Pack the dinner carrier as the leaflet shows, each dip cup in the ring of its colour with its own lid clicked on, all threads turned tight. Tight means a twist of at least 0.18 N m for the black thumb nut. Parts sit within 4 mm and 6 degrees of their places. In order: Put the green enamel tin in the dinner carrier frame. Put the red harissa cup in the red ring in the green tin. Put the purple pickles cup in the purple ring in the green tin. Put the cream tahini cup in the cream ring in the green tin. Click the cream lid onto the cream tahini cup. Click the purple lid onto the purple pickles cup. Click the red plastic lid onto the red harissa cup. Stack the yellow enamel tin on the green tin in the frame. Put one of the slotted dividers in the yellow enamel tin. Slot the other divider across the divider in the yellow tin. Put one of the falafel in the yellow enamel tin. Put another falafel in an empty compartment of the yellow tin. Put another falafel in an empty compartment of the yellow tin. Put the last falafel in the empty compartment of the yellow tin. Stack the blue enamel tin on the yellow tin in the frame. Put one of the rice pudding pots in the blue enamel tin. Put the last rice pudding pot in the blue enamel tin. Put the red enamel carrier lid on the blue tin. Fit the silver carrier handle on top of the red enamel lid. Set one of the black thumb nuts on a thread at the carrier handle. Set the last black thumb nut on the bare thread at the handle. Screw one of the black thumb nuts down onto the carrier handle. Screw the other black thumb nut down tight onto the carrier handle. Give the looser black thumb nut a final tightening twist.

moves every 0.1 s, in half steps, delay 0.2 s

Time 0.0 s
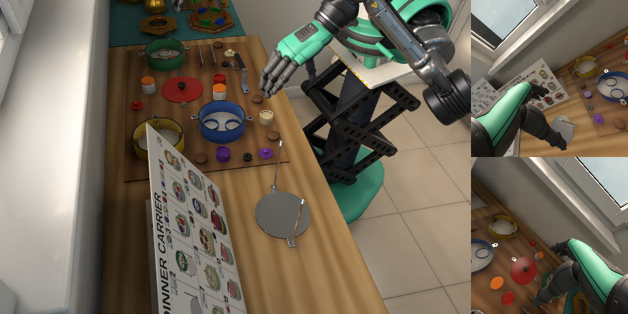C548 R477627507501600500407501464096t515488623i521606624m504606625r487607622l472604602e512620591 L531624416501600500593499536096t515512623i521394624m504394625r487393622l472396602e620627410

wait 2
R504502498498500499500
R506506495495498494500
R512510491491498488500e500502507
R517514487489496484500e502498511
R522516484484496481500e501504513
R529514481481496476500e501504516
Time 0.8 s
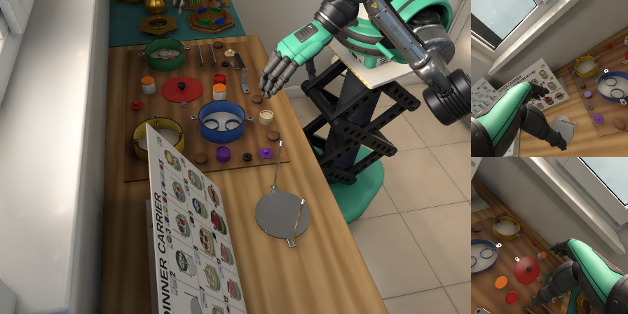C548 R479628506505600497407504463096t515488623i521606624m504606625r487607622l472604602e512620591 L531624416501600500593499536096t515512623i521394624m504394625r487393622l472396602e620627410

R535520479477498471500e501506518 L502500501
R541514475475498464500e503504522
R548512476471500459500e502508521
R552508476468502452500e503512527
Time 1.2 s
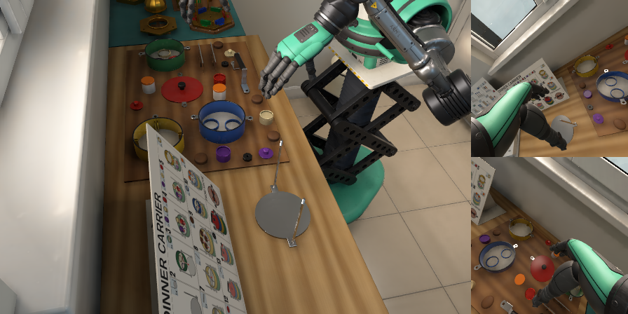C548 R484631503518598488409512460096t515488623i521606624m504606625r487607622l472604602e512621594 L531625416501600500593499536096t515512623i521394624m504394625r487393622l472396602e620627410

R555498476466506445500e505512531
R555486476463508438500e506510532
R555476479463512433500e506512532
R550464482463516426500e506512532
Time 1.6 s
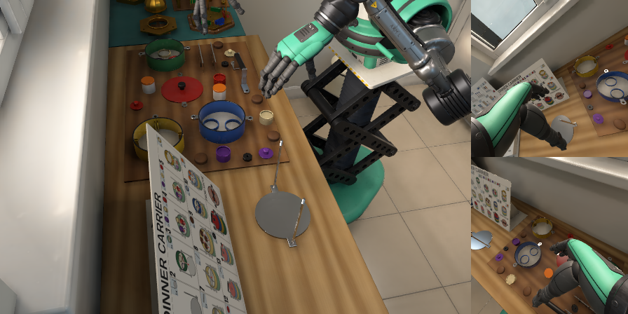C548 R494633497545584469415530456096t515488623i521606624m504606625r487607622l472604602e513623599 L531624416501600500593499536096t515512623i521394624m504394625r487393622l472396602e620627410

R539452487462520420500e508512536
R526440492462522413500e510512537
R510430497464526407500e513512539
R489426504466528401500e515512541
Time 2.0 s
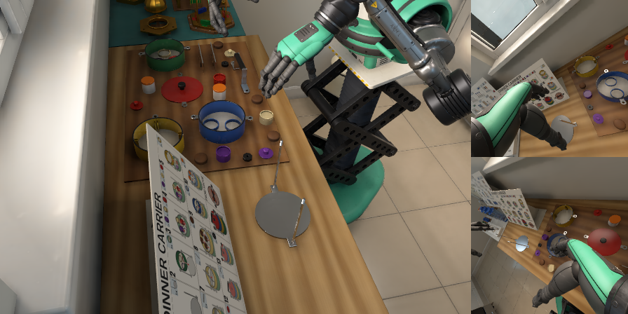C548 R507624491574537444435559452096t515488623i521606624m504606625r487607622l472604602e514625606 L531624416501600500593499536096t515512623i521394624m504394625r487393622l472396602e620627410

R469424512467532396500e514512538
R443430520469534390500e516512539
R421438529471534387500e518512540
R399456540474534384500e519510539
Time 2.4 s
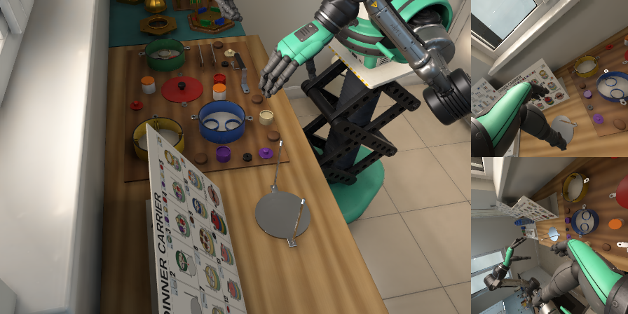C548 R506608491565473428472579445096t515488623i521606624m504606625r487607622l472604602e517627614 L531624416501600500593499536096t515512623i521394624m504394625r487393622l472396602e620627410

R386476550475534382500e522512541
R376498557476536381500e523510539
R373524565477534379500e523510537
R375550572477534379500e524508538
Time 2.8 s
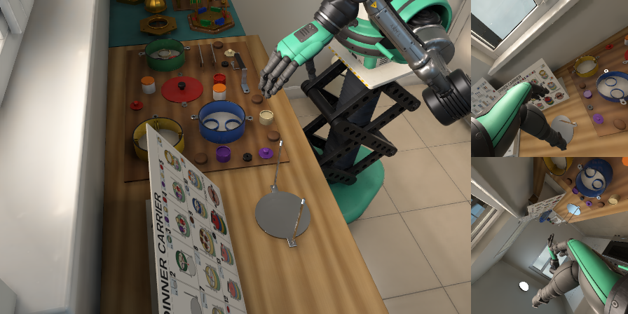C548 R484596498506430428520571433096t515488623i521606624m504606625r487607622l472604602e520629621 L531624416501600500593499536096t515512623i521394624m504394625r487393622l472396602e620627410

R383572578477534379500e525508536
R397592583478534382500e525506533
R413602588477532383500
R432612589476532388500
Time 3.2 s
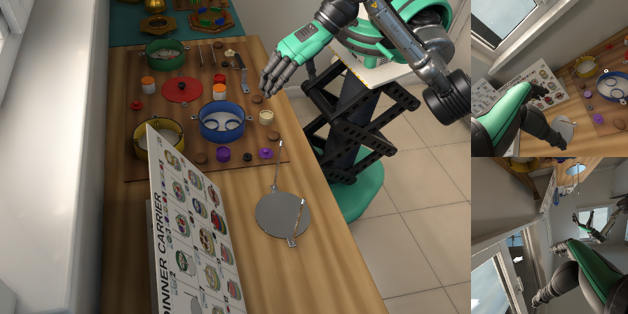C548 R457606512435447445546530416096t515488623i521606624m504606625r487607622l472604602e525631629 L531624416501600500593499536096t515512623i521394624m504394625r487393622l472396602e620627410

R450612588476532391500
R471614583476530395500
R490606577476530401500e525500526
R510604567477528406500
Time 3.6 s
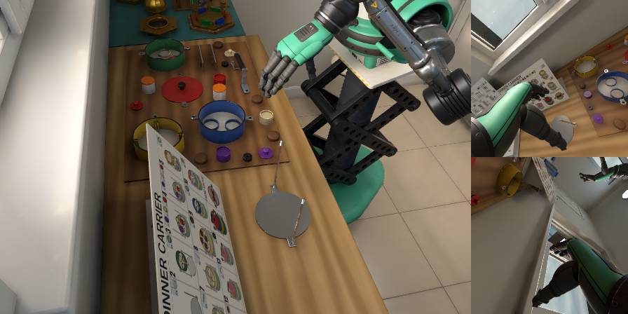C548 R440630530406507467531483407096t515488623i521606624m504606625r487607622l472604602e530631635 L531624416501600500593499536096t515512623i521394624m504394625r487393622l472396602e620627410

R522594558480526413500
R531580553479524420500
R534562548479522427500
R535546543480522433500
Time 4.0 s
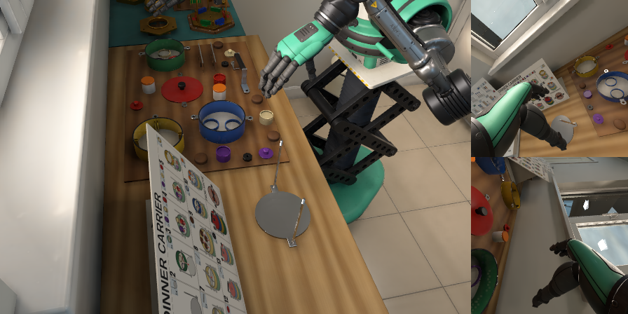C548 R441653545424561479493460409096t515488623i521606624m504606625r487607622l472604602e535632640 L531624416501600500593499536096t515512623i521394624m504394625r487393622l472396602e620627410

R532532538481522441500
R529522531484520448500
R527514525486516458500
R522508521489512467500
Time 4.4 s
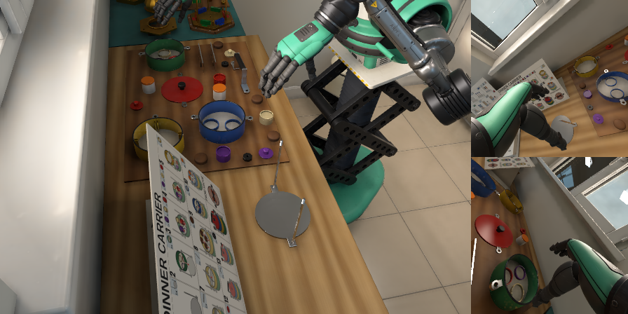C548 R449664554456587477460459418096t515488623i521606624m504606625r487607622l472604602e540631644 L531624416501600500593499536096t515512623i521394624m504394625r487393622l472396602e620627410

R517504515492508477500
R511502508495504484500
R506500505
R502500501500502497500
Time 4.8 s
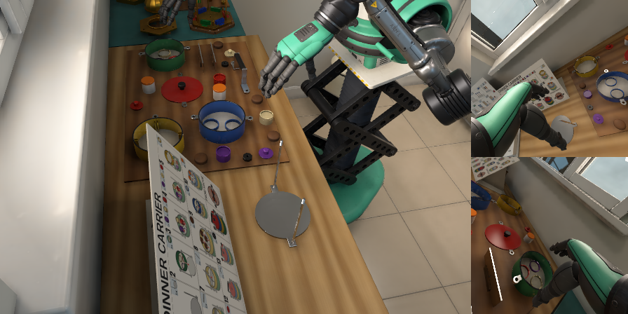C548 R455667558477593473443464426096t515488623i521606624m504606625r487607622l472604602e542631646 L531624416501600500593499536096t515512623i521394624m504394625r487393622l472396602e620627410

R500500500
R500500500500500500500
hold
R500502500t500503501i500497501m500497500r500497500l500498501
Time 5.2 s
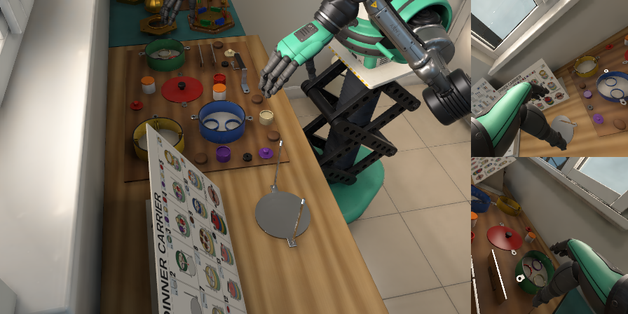C548 R455667558480594472440466427096t515488623i521606624m504606625r487607622l472604602e542631646 L531624416501600500593499536096t515512623i521394624m504394625r487393622l472396602e620627410

R500514500t500508501i500492501m500491500r500491500l500494503
R500532500t500512501i500489501m500488500r500488500l500492504
R502552501t500512500i500488500m500488500r500488500
R500558500t500511500i500489500m500488500r500488500l501496502
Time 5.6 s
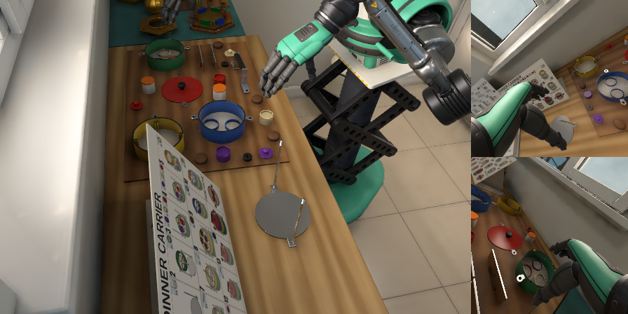C548 R455668558480594472441466427096t515491624i521602625m504603625r488603622l472602604e542631646 L531624416501600500593499536096t515512623i521394624m504394625r487393622l472396602e620627410

R502554501t500512500i500489500m500488500r500488500l501493503
R500538500t500514500i500488500m500488500r500488500l501488503
R501520498t500513500i500489500m500488500r500488500l500491502
Rt500511500i500488500m500488500r500488500l500490500
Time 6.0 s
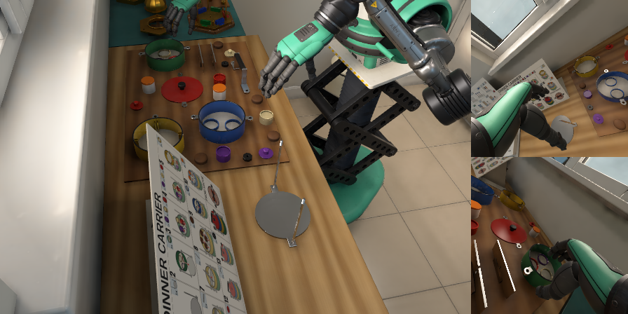C548 R456679558480594472441466427066t515506624i521587626m504587625r488587622l472595607e542633645 L531624416501600500593499536096t515512623i521394624m504394625r487393622l472396602e620627410

Rt500509500i500488500m500488500r500488500l500489500
Rt500509500i500494500m500495500r500495500l500489500
Rt500502500i500494500m500495500r500495500l500489500
Rt500503500m500497500l500496500
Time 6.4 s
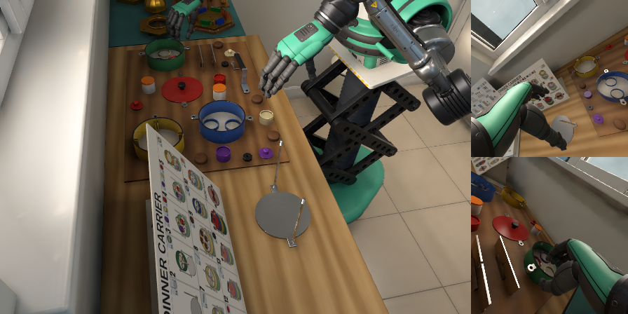C548 R456682558480594472441466427037t515520624i521572626m504572625r488572622l473580609e542633645 L531624416501600500593499536096t515512623i521394624m504394625r487393622l472396602e620627410

Rt500502499i500497499m500499499l500496500
Rt501512497i500494498m500497499
Rt500501500i500499500m500499500
Rt500506499i500496500m500497500
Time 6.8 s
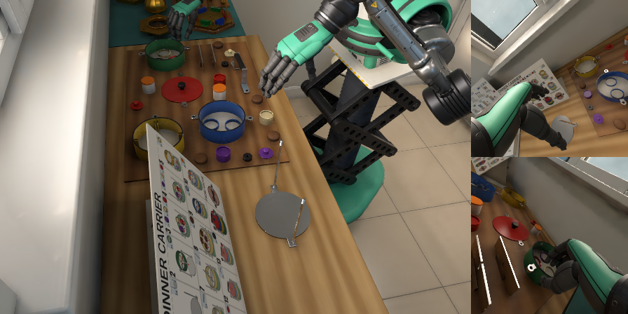C548 R456681558480594472441466427027t515525624i521566625m504567625r488567622l473571609e542633645 L531624416501600500593499536096t515512623i521394624m504394625r487393622l472396602e620627410

Rt499495502i500503501m500501501
R497510500t500498501m500501500
R490524500m500501500
R488538499498500499500t500499500
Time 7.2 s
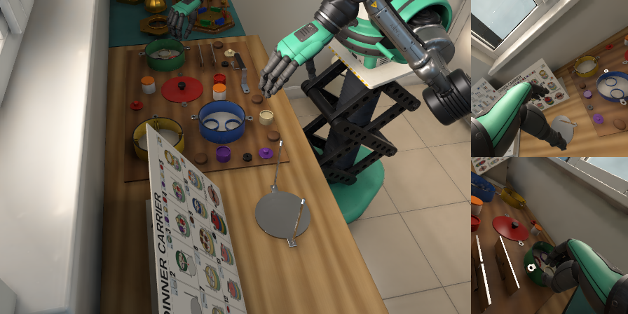C548 R456681558480594472441466427021t515529624i521564625m504566625r488567622l473569609e542633645 L531624416501600500593499536096t515512623i521394624m504394625r487393622l472396602e620627410

R493542500
R500540500
R502530501
R502520501
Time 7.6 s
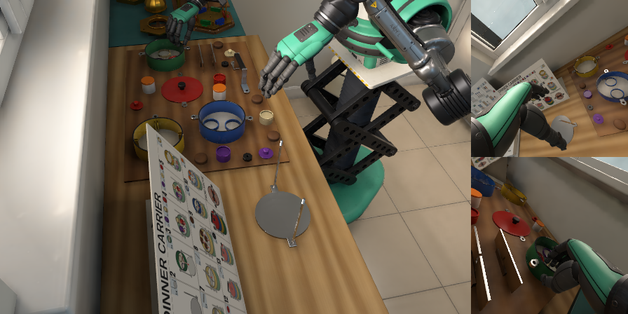C548 R454689558480594472441466427024t515527624i521566625m504567625r488567622l473569609e540635644 L531624416501600500593499536096t515512623i521394624m504394625r487393622l472396602e620627410

hold
hold
hold
R500498500
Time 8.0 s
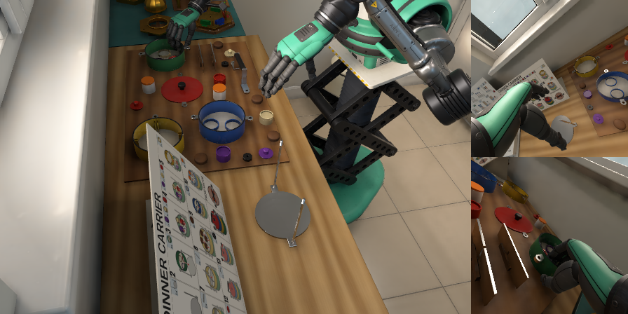C548 R454692558480594472440465427024t515527624i521566625m504567625r488567622l473569609e540636643 L531624416501600500593499536096t515512623i521394624m504394625r487393622l472396602e620627410

hold
hold
R500498500
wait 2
R500498500i500499500r500499500
Rt500505500i500495500m500496500r500495500l500495500
Rr500495500
Ri500495500m500496500r500495500l500495500
Rt500504500i500495500m500495500r500495500l500501500
Rt500504500i500495500r500495500
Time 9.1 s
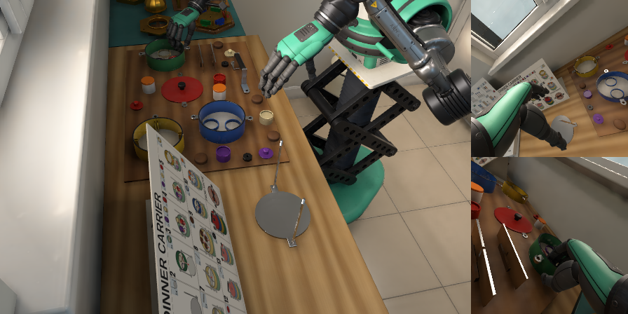C548 R454692558480594472441465427018t515531624i521563625m504564625r488563622l472566609e539636643 L531624416501600500593499536096t515512623i521394624m504394625r487393622l472396602e620627410

Rt500504500i500495500m500495500r500495500
Rt500504500i500494500m500495500r500494500
Rt500504500i500494500m500495500r500495500
Rt500504500i500499499m500495500r500495500
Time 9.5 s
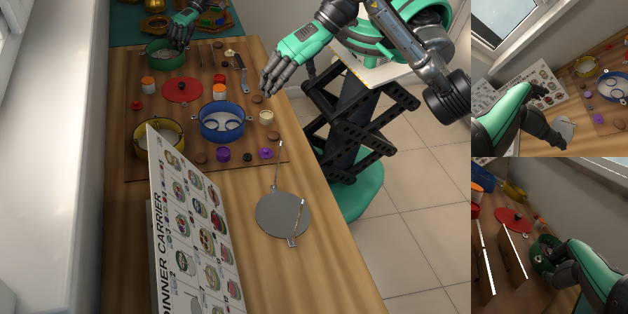C548 R454692558480594472441465427008t515535624i521557626m504559625r488558622l473567609e539636643 L531624416501600500593499536096t515512623i521394624m504394625r487393622l472396602e620627410

Rt499500500i500500499m500495500
Rt500506498i500495498m500500499r500498499l500499500
Rt501512496i499490498m500499499r500497498
Rt501515494i499489497m500499498
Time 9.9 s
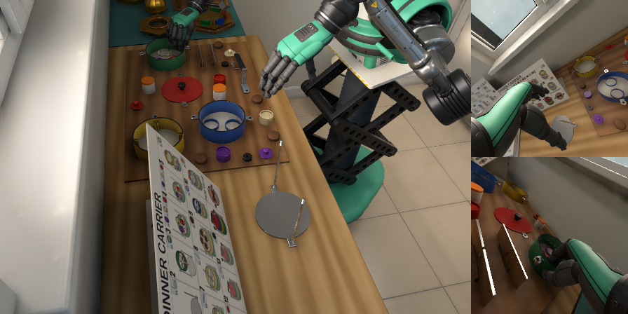C548 R454692558480594472440466427002t515537625i521555626m504553625r487553622l472567609e539636643 L531624416501600500593499536096t515512623i521394624m504394625r487393622l472396602e620627410

Rt501514495m500499499l500499500
Rt501514495m500499499
Rm500499500l501499500
Rl501498500
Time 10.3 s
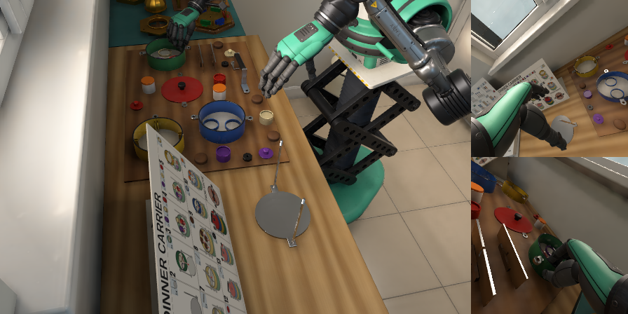C548 R454692558480594472440466427000t515538624i521553626m504552624r487553622l472566609e539636643 L531624416501600500593499536096t515512623i521394624m504394625r487393622l472396602e620627410

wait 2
R501474498
R505448494499498502500
R522430474499486502500t501516494r501497499l500499500e502480504
R542432449499474502500t501515495
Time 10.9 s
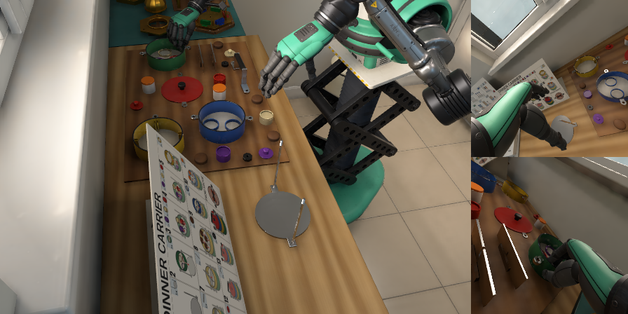C548 R454691558481594472440466427000t515538624i521553626m504551624r487553622l472564610e540636643 L531624416501600500593499536096t515512623i521394624m504394625r487393622l472396602e620627410

R559444427499464502500t501516494i499490496m500499499
R563456417499460502500t501518493i499489496m500498499l500498499
R566464417499456502500t501520492i499488495
R566462417497456500500
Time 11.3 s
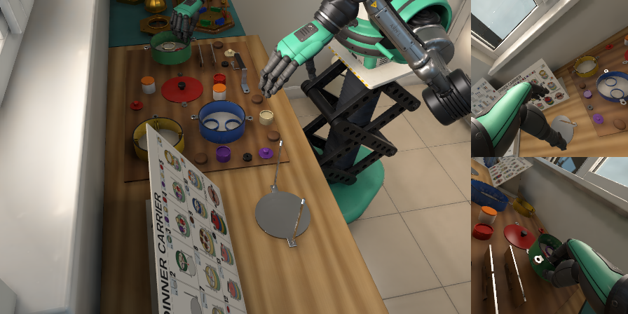C548 R461678549484594469452465419000t515538624i521553626m504551624r487552622l472563610e539633643 L531624416501600500593499536096t515512623i521394624m504394625r487393622l472396602e620627410

R566464417497458500500i500487495
R567464415499458502500r500497499
R567464415499458502500e459500455
R565462416500458500500e456498448
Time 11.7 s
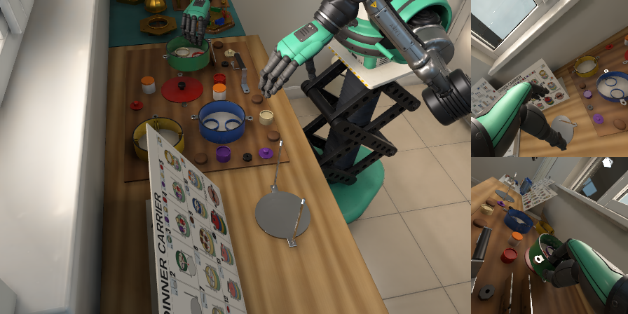C548 R475671533494594465478465409000t515539624i521553626m504551624r488552622l472562609e533634638 L531624416501600500593499536096t515512623i521394624m504394625r487393622l472396602e620627410

R565464416498458499500e456498442
R565464416497458500500
R566464417497458500500
R565462416499458502500r501496498l499500500
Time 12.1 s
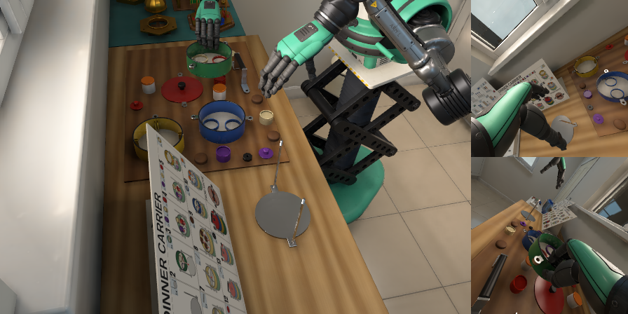C548 R488664516503594465505465407000t516538624i522552626m504551624r487552622l473562609e524634628 L531624416501600500593499536096t515512623i521394624m504394625r487393622l472396602e620627410

R566464417499458502500e461496414
R566464414497458500500e466492408
R565464416497460500500e471490401
R566464414497460500500e477490393
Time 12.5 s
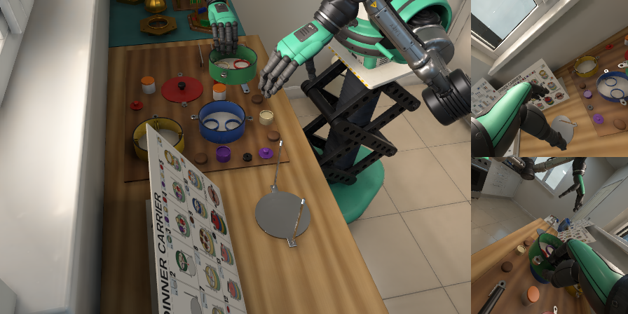C548 R502658499513594467533465412000t516538624i522552626m504551624r487552622l472562609e516634612 L531624416501600500593499536096t515512623i521394624m504394625r487393622l472396602e620627410

R567464415497458500500e484488387
R566462414497458500500
R565462416497460500500
R563464417497462500500
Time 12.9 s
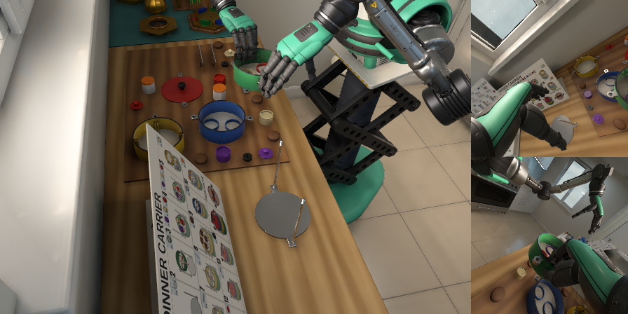C548 R516651482522593471556464426000t516538624i522552626m504551624r488552622l472562609e511632591 L531624416501600500593499536096t515512623i521394624m504394625r487393622l472396602e620627410

R555470432500466500500
R542476449500474500500e522478417
R522486474
R507494490497496500500
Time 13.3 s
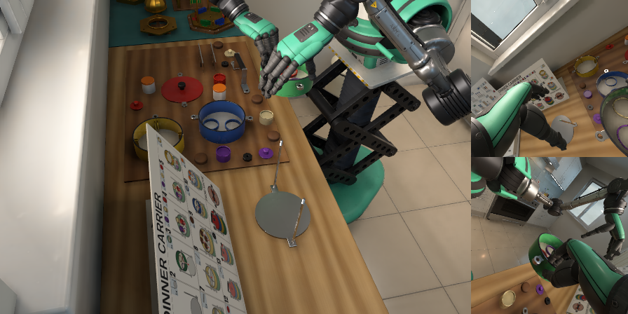C548 R529644466528593478574464444000t516538624i522552626m504551624r488552622l472562609e514629567 L531624416501600500593499536096t515512623i521394624m504394625r487393622l472396602e620627410

R499498502t500520492m500498499l501500500
hold
hold
hold
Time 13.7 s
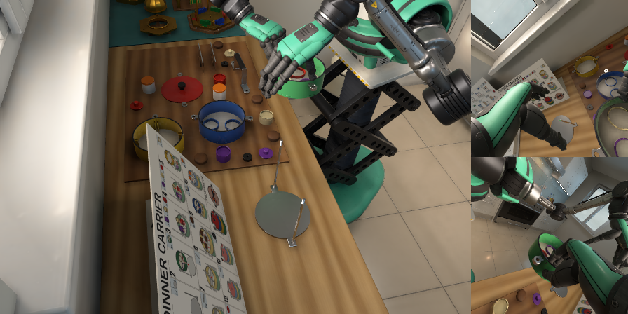C548 R532643463529593479578464448000t516538624i522552626m504551624r488552622l472562609e515627561 L531624416501600500593499536096t515512623i521394624m504394625r487393622l472396602e620627410

hold
B501506498
B504515495
R501498498501500498500 B507528491
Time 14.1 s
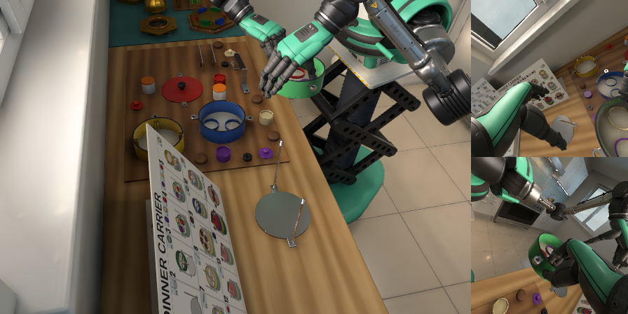C548 R531643463529593479578464448000t516538624i522552626m504551624r488552622l473563609e515627561 L531624416501600500593499536096t515512623i521394624m504394625r487393622l472396602e620627410

B510539489
B512549486
R503500492 B514557483
B515563481
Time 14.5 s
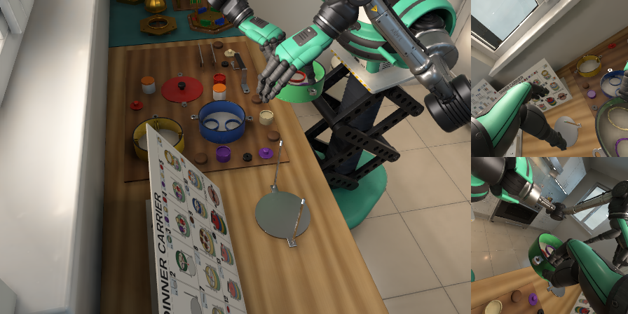C548 R531643456529593478576464447000t516538624i522552626m504551624r488552622l473563609e517627554 L530624409501600499594499534096t515512623i521394624m504394625r487393622l472396602e618627400

B517567479
B517569479
B518570479
B517568480
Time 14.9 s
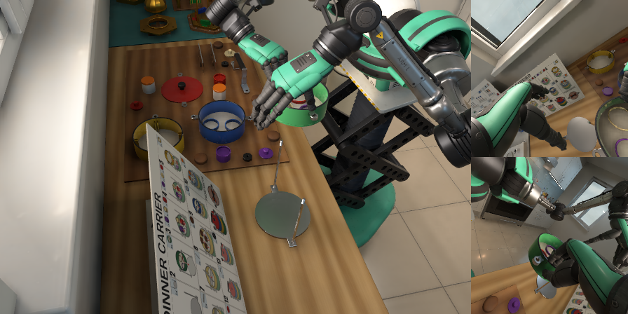C548 R530643435528593477574464443000t516538624i522552626m504551624r488552622l473563609e521627534 L527624389501600499596499529096t515512623i521394624m504394625r487393622l472396602e614627375

B516564480
B514558482
B512550485
B510541488
